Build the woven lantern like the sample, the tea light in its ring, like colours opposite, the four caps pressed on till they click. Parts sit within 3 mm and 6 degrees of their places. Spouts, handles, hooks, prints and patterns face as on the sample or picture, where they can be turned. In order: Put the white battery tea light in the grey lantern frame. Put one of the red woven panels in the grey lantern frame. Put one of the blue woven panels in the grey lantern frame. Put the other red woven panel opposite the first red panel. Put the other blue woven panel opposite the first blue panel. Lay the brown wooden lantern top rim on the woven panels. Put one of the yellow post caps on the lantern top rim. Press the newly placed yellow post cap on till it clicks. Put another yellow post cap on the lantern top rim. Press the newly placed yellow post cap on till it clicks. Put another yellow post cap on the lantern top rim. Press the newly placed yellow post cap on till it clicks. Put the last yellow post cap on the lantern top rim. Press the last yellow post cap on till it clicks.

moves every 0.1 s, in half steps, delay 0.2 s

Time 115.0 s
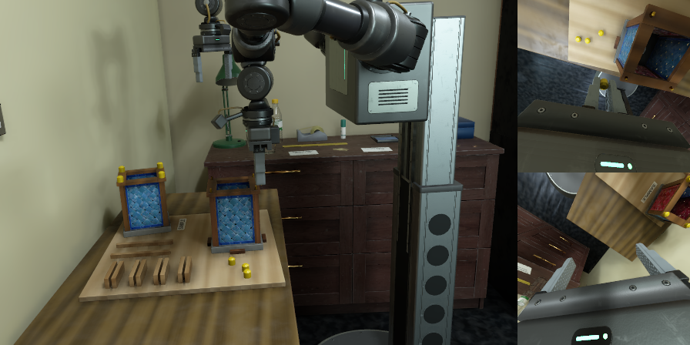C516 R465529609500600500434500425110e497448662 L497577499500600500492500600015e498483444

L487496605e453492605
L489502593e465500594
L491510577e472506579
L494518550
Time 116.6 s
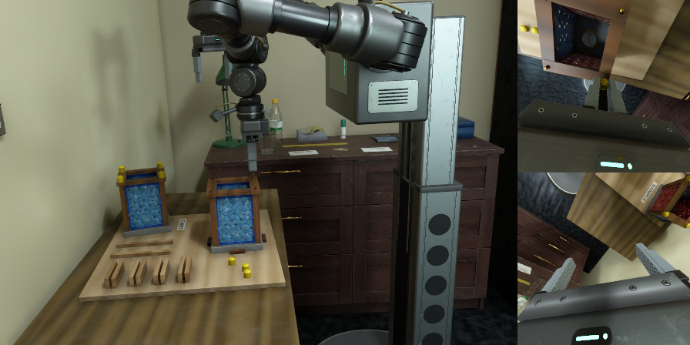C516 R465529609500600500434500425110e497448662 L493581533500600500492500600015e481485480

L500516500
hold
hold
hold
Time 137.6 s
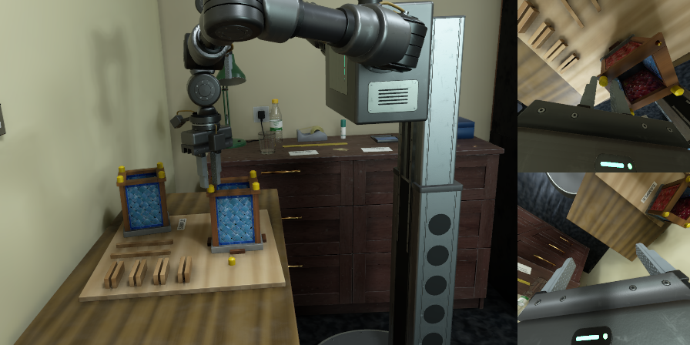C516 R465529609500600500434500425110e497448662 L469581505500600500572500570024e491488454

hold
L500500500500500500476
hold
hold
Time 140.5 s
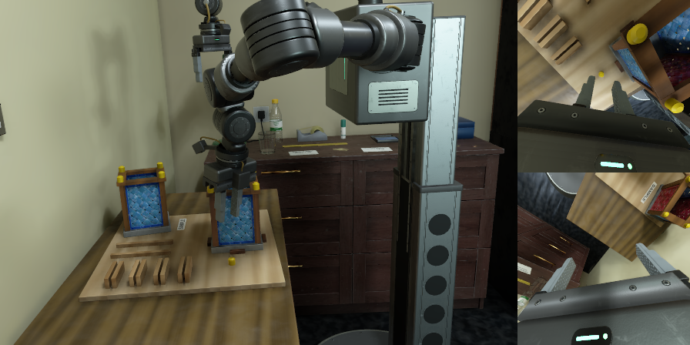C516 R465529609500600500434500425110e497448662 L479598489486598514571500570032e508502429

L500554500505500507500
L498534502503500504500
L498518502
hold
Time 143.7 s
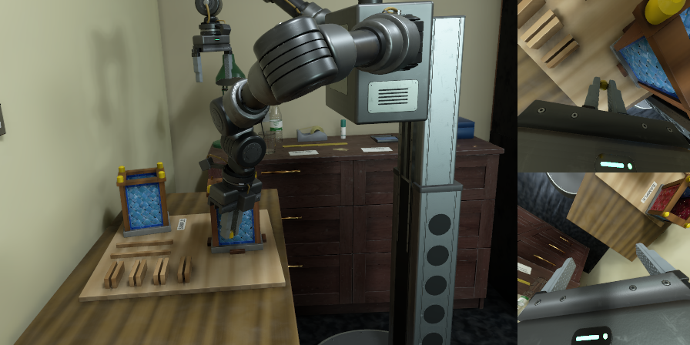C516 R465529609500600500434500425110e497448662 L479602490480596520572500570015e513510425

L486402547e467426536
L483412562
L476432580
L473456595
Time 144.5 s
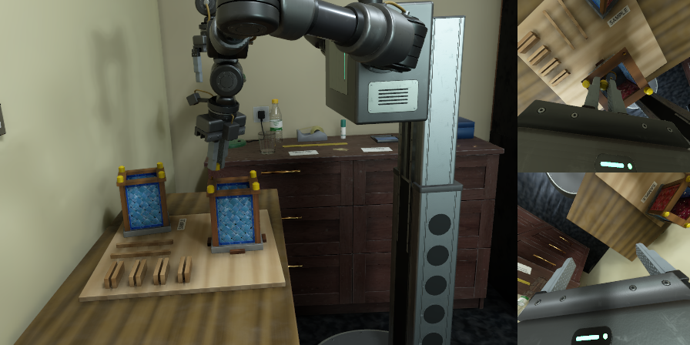C516 R465529609500600500434500425110e497448662 L471573517481596519572500570015e497487445

L486516549
L493526525
L497526508
L500516500
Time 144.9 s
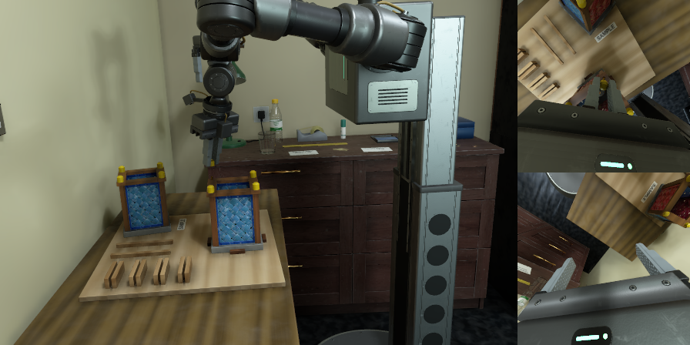C516 R465529610500600500434500425110e497448662 L467575531481596519572500570015e487487460

hold
L502502500
hold
hold
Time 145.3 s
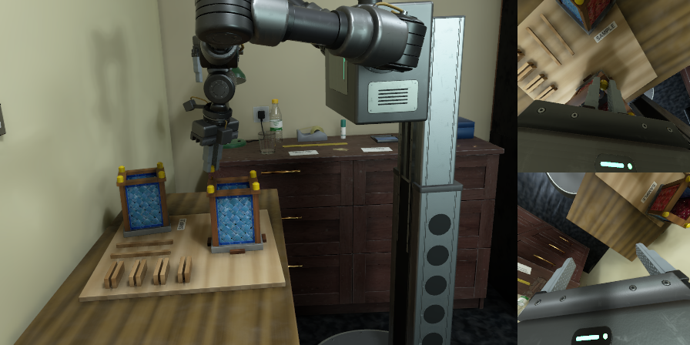C516 R465529609500600500434500425110e497448662 L467578531481596520572500570015e486490461

L498506500
L498514500498498500500
L500518502
L500518502
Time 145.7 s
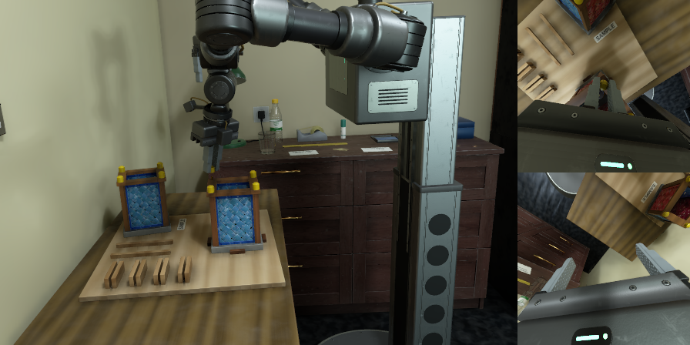C516 R465529609500600500434500425110e497448662 L466579531481596519572500570015e486490461

L500516500
L500514498
hold
hold
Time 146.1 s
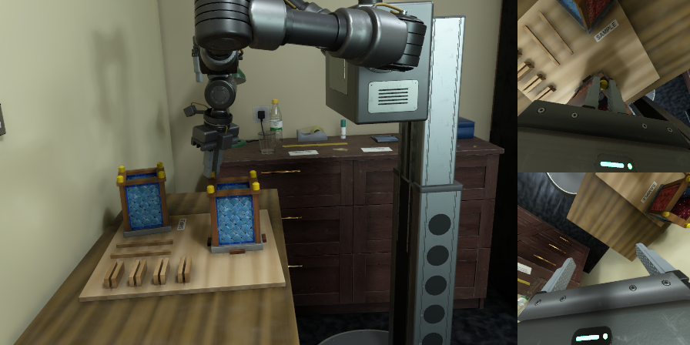C516 R465529610500600500434500425110e497448662 L466582532480596519571501570015e485492463

hold
L500502500
L500502500500500500510
L500502500500500500509
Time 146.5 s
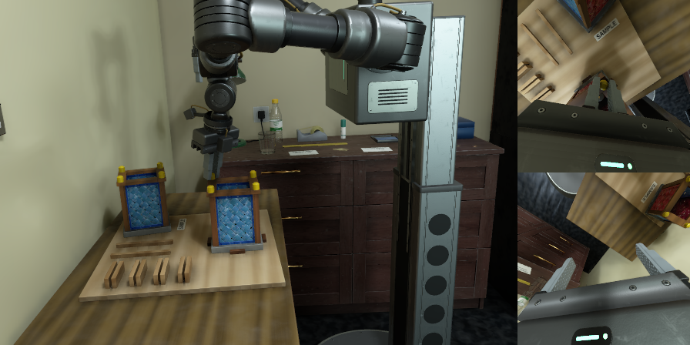C516 R465529609500600500434500425110e497448662 L466584532481596519571501570015e485493462

hold
hold
hold
L502496500498500498500
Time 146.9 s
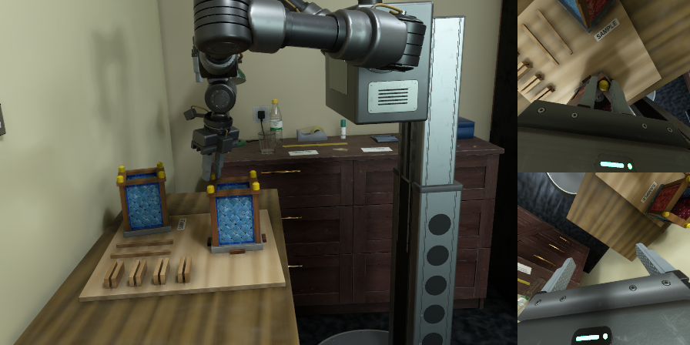C516 R465529609500600500434500425110e497448662 L466584532480596519571501571024e485494463

L502494500495500493500
L500492500491500489500
L500490500488500486500
L502490500486500486500
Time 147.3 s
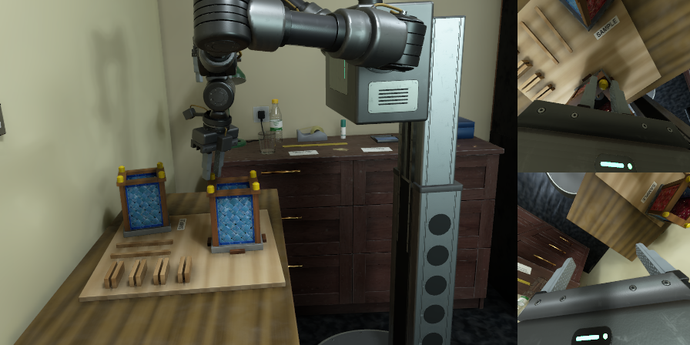C516 R465529609500600500434500425110e497448662 L467583532484597516571500570024e485493464

L502490498484500486500
L500490498486500486500
L500490498488500486500
L502492498491500491500
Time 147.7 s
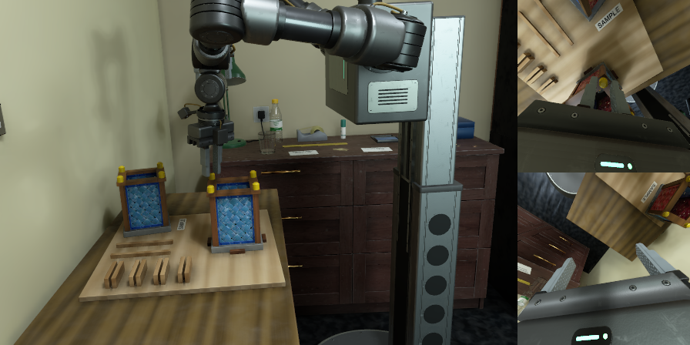C516 R465529610500600500434500425110e497448662 L467581531493600506571500570024e483489471

L502494500495500495500
L500498500496500498500
hold
hold
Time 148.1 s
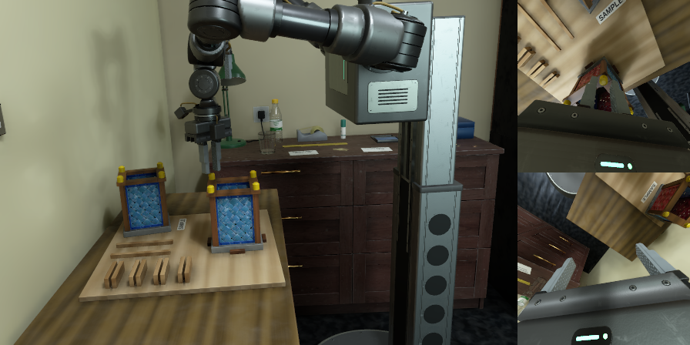C516 R465529609500600500434500425110e497448662 L467580531499600500571500571024e481487476

L500500500500500500476
hold
hold
hold
hold
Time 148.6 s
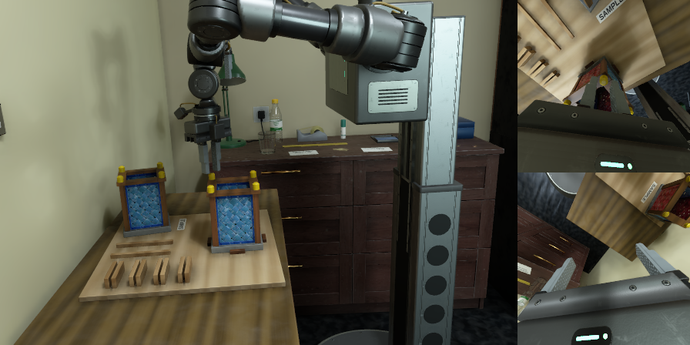C516 R465529609500600500434500425110e497448662 L467580531500600500571500570018e481487477

hold
hold
L500504500
L500510500
L500516500
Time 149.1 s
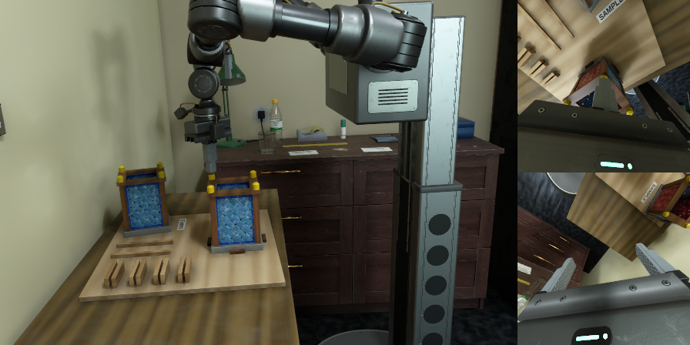C516 R465529609500600500434500425110e497448662 L467580531500600500571500570000e481487477

L500520500
L500524500
L500528500
hold
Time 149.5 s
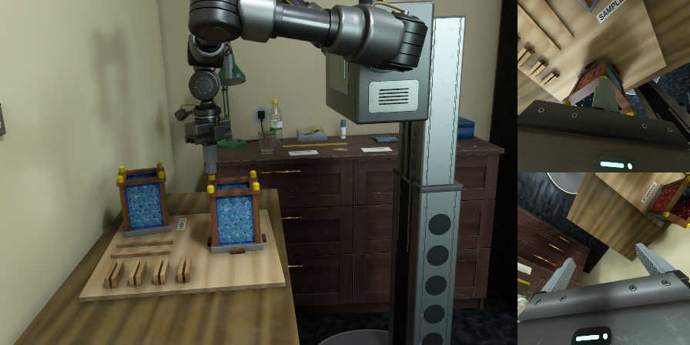C516 R466529609500600500434500425110e497448662 L467581531499600500571501570000e481488477

hold
L500516498
L500502498
L500472500e506472497
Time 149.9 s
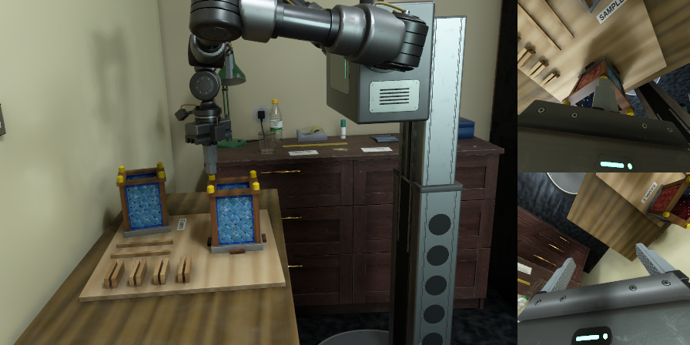C516 R466529610500600500434500425110e497448662 L467581531499600500571501570000e481488477

L500438500500500500540
L502410500500500500540e523422497
L504406500500500500540e530412500
L502416500500500500540e528426499
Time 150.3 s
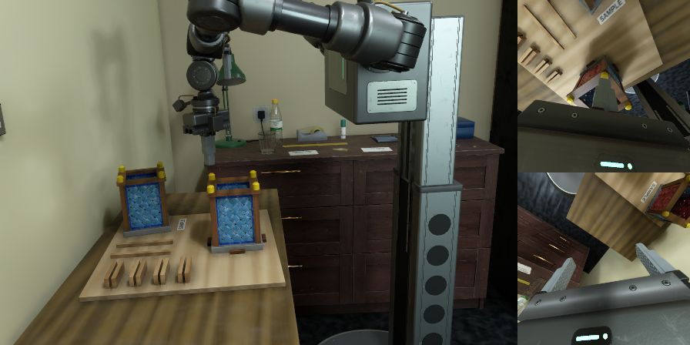C516 R465530609500600500434500425110e497448662 L466573531500600500571500570000e482483477

L500436500500500500540e520454498
L498458500500500500540e512474497
L498474498500500500540e508482499
L500488498500500500540e504490500
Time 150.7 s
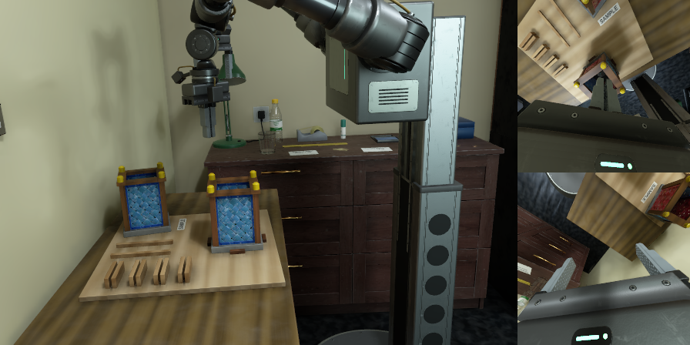C516 R465529610500600500434500425110e497448662 L467557531499600500571500570010e488468477

L502496500500500500540
L502500500500500500540
L500500500500500500540
L498502500500500500535
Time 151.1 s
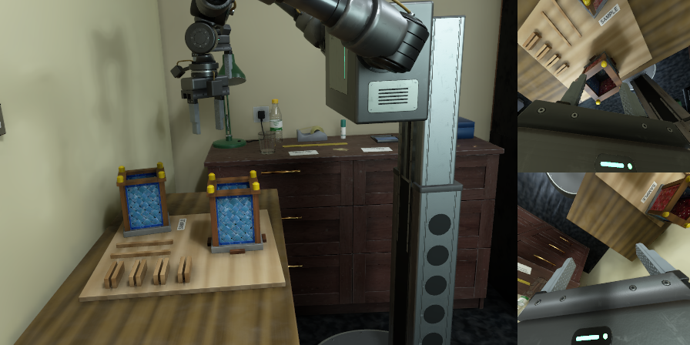C516 R465529609500600500434500425110e497447662 L467554531499600500571500570068e489466477

hold
hold
hold
hold
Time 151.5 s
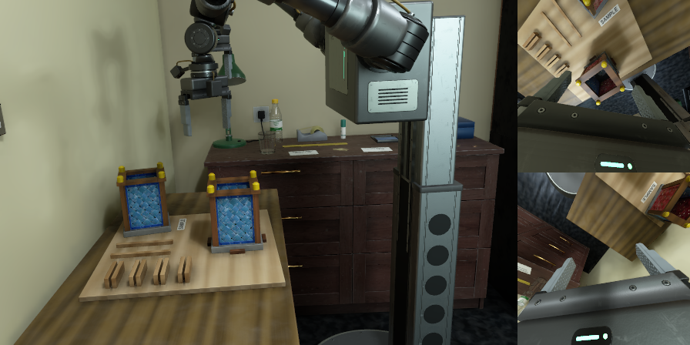C516 R465529609500600500434500425110e497447662 L467554531499600500571500570110e489466477

hold
hold
hold
hold
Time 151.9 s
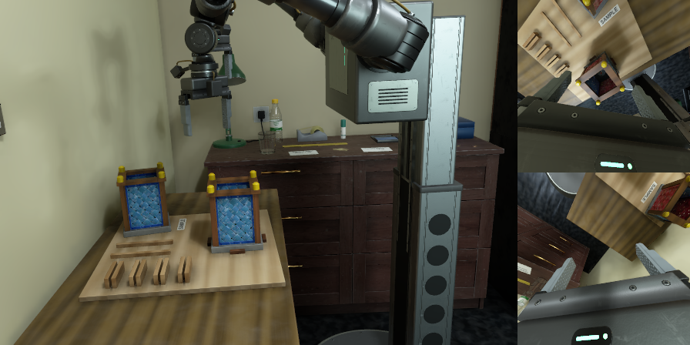C516 R465529609500600500434500425110e497447662 L467554531499600500571500570110e489466477

hold
hold
